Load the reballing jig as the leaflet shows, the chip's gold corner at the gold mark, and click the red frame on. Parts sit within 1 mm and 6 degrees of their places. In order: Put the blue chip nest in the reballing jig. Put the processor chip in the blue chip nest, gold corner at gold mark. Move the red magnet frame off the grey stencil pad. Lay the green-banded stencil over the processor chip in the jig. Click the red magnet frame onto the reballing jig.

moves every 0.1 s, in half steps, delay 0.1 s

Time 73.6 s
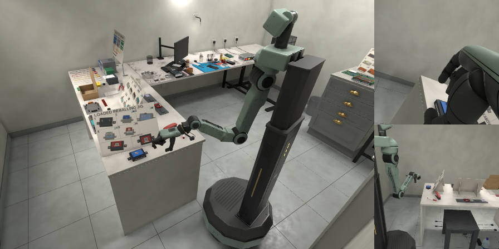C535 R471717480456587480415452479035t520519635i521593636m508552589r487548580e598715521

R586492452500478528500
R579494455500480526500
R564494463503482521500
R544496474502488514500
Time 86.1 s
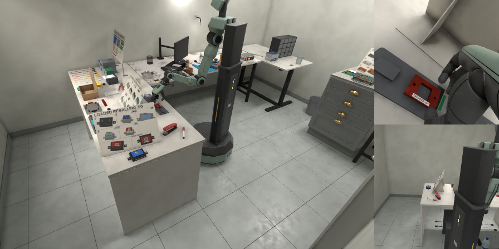C535 R440744673501600500416501446035t520519635i521593636m508552589r487548580e536710731

R494528483500500502500
R499528496
R502528500
R502524500
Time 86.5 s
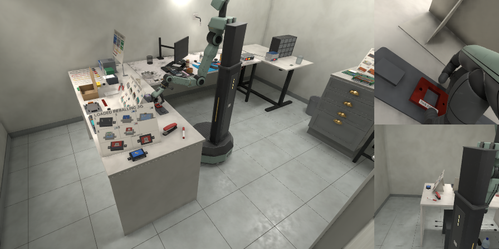C535 R439750671500600500416500446035t520519635i521593636m508552589r487548580e536710731

R500520500
R500514500
hold
R500502502
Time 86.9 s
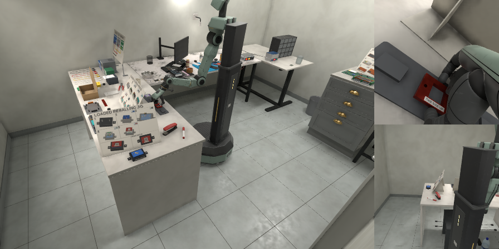C535 R439753671500600500416500446035t520519635i521593636m508552589r487548580e537710731

Rt501502497i501499497
Rt501505494i501495494
Rt501505495
Rt501504497i501496497
Rt500499502i500500501
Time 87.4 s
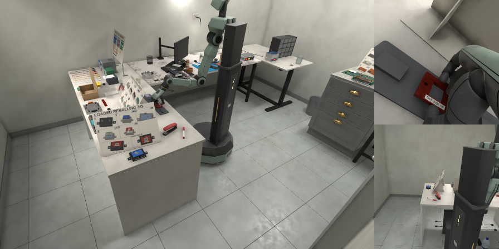C535 R439753671500600500416500446028t522523629i522589631m508552589r487548580e537710731

Rt499501502i500498500m500500498r500500498
R500498500t499503501i500496499m500499496r500500496
R500494500
R500486500t501504499m500500496r500500496
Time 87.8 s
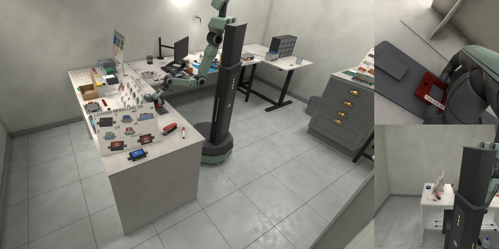C535 R439753671500600500416500446028t521523631i522589631m508552587r487549577e537710731

R500480500t501505496i501496498m500500496r500500497
R500476500m500500496r500500497
R500474500t501504497m500500496r500501497
R500476500m500500496r500501497
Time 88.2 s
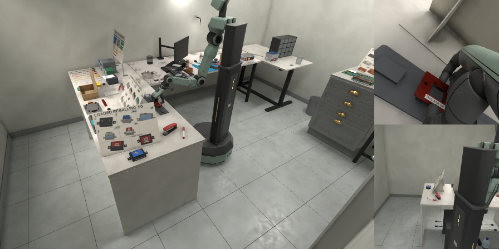C535 R439748671500600500416500446027t522525629i522589630m508552581r487549572e536710731

R500486500
Rm500501497r500501497
hold
hold
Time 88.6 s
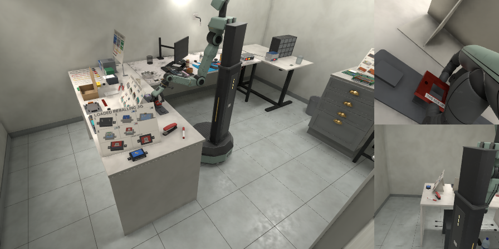C535 R439746671500600500416500446027t522525629i522589630m508552577r487550569e536710731

R505500491500516500500m500501499r500502498
R511500481500536500500
R518500474500548500500
R518502472500552500500
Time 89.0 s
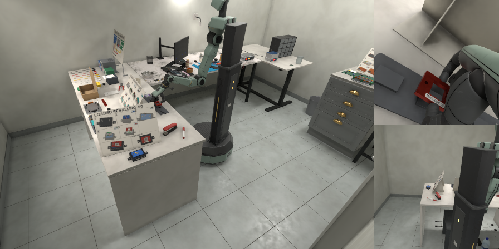C535 R441747669500600500407500462028t522525629i522589630m508554576r487552567e538710728

R518502472500556500500
R519502470502558500500
R521502469502560500500
R521502469500562500500
